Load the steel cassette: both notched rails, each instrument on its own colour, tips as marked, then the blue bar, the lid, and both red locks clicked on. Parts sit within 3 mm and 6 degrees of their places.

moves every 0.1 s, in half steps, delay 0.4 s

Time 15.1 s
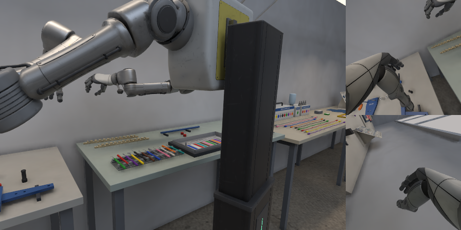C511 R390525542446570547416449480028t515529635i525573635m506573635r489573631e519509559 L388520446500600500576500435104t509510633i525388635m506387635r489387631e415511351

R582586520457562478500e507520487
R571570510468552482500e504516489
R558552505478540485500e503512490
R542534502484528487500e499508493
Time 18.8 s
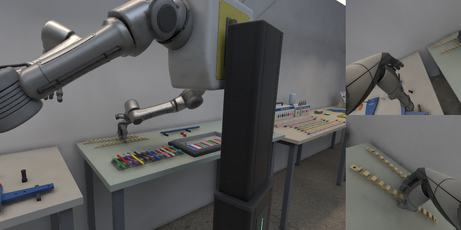C511 R424594556500600500445500583028t515529635i525573635m506573635r489573631e527528545 L388520445500600500576500435104t509510633i525388635m506387635r489387631e415510351

Rt501506500i500495500m500495500r500495500
Rt501506500r500495500
Rt501505500i500495500m500495500r500495500
Rt501505500i500495500m500495500r500495500
Rt501505500i500495500m500495500r500495500
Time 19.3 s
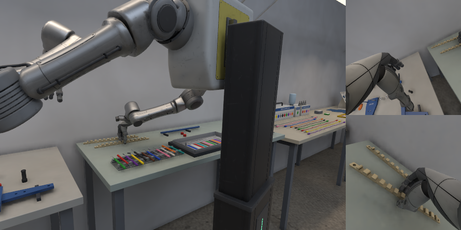C511 R424596556500600500445500583027t515529635i525573635m506573635r489573631e527529544 L388520445500600500576500435104t509510633i525388635m506387635r489387631e415510351

Rt501505500i500495500m500495500r500495500
Rt500502500i500499500m500499500r500499500
Rt501511496i499496498m500498498r500498499
Rt502520492i498491496m500496497r500497499
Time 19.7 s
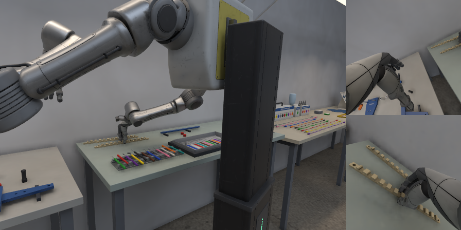C511 R424596556500600500445500583014t516537635i525566635m506566635r489566631e527529544 L388520445500600500576500435104t509510633i525388635m506387635r489387631e415510351

Rt503526490i498487495m500493497r500496498
Rt502524490
Rt502523491r500495498
Rt502523491r500496499
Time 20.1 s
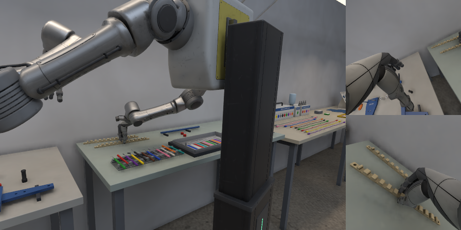C511 R424596556500600500445500583011t516537635i525564636m506564636r489564632e527529544 L388520445500600500576500435104t509510633i525388635m506387635r489387631e415510351

Rt502522491
R503498500t502522491
R503490500t502522491r500495498
R503480500t502522491
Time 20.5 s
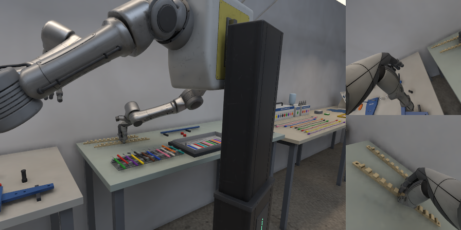C511 R424596556500600500444500583008t517540634i525564635m507564635r489564631e527529544 L388520445500600500576500435104t509510633i525388635m506387635r489387631e415510351

R503458500t502522491m499492496
R502442499t502522491e496480521
R503444500t502522491r500497499e495480522
R503458500499500498500t502522491
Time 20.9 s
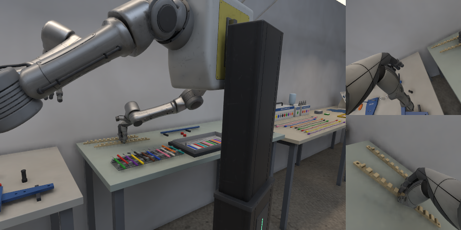C511 R425596556500600500445500583008t517540634i525564635m507564635r489563632e527529545 L388520445500600500576500435104t509510633i525388635m506387635r489387631e415510351

R503476500t501522491
Rt501522491
Rt501522491
Rt501522491
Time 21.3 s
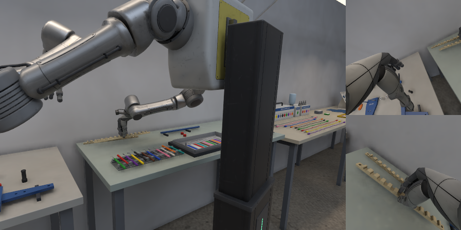C511 R424586556500600500445500583008t517540634i525563635m506564635r489563631e527526548 L388520445500600500576500435104t509510633i525388635m506387635r489387631e415510351

Rt501521491
Rt501521491
R503494500t501521491
R504480499t501521492
R512468499t501521492
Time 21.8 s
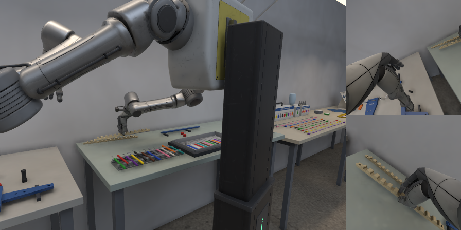C511 R424583556500600500445501583008t517540634i525563635m506564635r488563631e527525549 L387520445500600500576500435104t509510633i525388635m506387635r489387631e415510351

R539466497501500502500t501521492
R569472494501498502500t501522492
R596482493501498502500t501522492e587506526
R611492492501498502500t500522492e600504523
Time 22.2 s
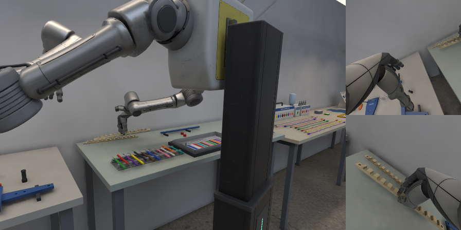C511 R425582556500600500445501583008t517540634i525563635m506564635r488563631e527525550 L388520445500600500576500435104t509510633i525388635m506387635r489387631e415510351

R619500490501496502500t500522491e609504519
R618500488502496503500t500522491r500496499e612500513
R618502488501496502500t500522491e613496510
R617502490501496502500t500521491e612488506
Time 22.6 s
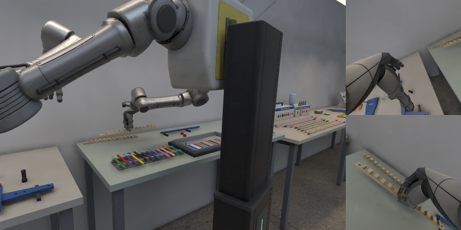C511 R436576555499600501444499583008t517540634i525563635m506564635r488563631e539526554 L388520445500600500576500435104t509510633i525388635m506387635r489387631e415510351

R618500491501496502500t500521491e614482502
R619500490501498502500t500521491e616474498
R618500488501498502500t500521492e613468495
R618500488501496502500t500521492e613460492
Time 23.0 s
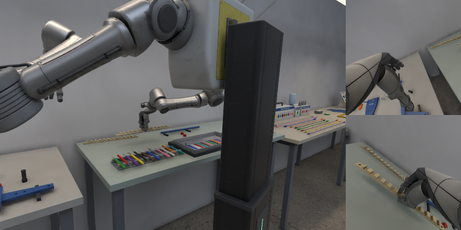C511 R460576553497600502442496581008t517540634i525563635m506564635r488562631e562526557 L388520446500600500576500435104t509510633i525388635m506387635r489387631e415511351

R617500490501496502500t500521492e613452488
R617500490501496502500t500521492e610442485
R617500490502496503500t499522492e606434480
R615500488t499522492e601428479
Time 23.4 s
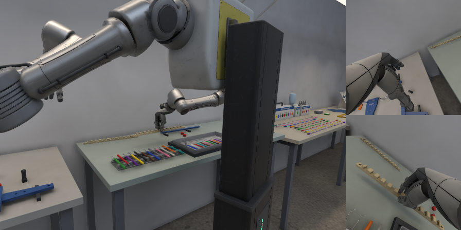C511 R484576552495600504440494580008t517540634i525563635m506564635r488562631e586521557 L388519446500600500576500435104t509510633i525388635m506387635r489387631e415510351

R615500488501498502500t499522492e594418480
R614500489501496502500t499522492e585410479
R617500490502496503500t499522491r501496498e578404476
R617500490502496503500t499522491e565402476
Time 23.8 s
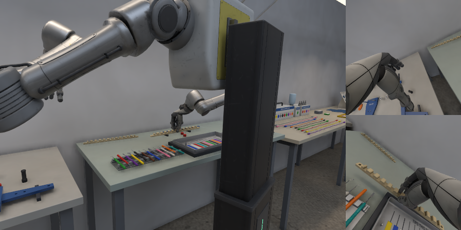C511 R507576550493600505438492578008t517540634i525563635m506564635r488562631e610509554 L388520446500600500576500435104t509510633i525388635m506387635r489387631e415510351

R615500488t499522491e554404478
R609502490500496503500t499521491r500497499e539408482
R589518491t499521492e526442485
R563534493501498502500t499521492e516486482
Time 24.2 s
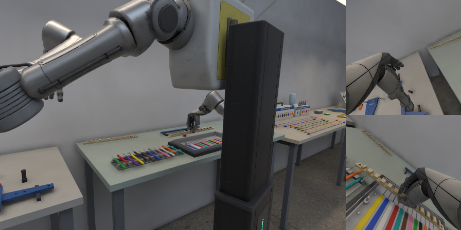C511 R531576548491599506436489576008t517540634i525563635m506564635r489562631e628491549 L388520446500600500576500435104t509510633i525388635m506387635r489387631e415511351

R533544497t499521492e509522483
R512546499t499521492
R502542499t499521492
R502534499t499521492
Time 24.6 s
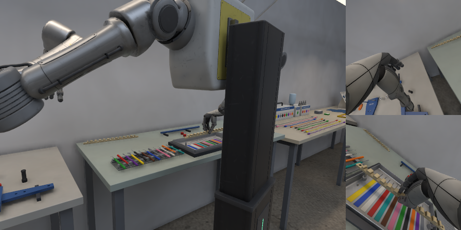C511 R553578547488599506434488575008t517540634i525563635m506564635r489562631e637474545 L388519446500600500576500435104t509510633i525388635m506387635r489387631e415511351

R502518499t498521492
R500506497t498521492
Rt498521492
Rt498521492
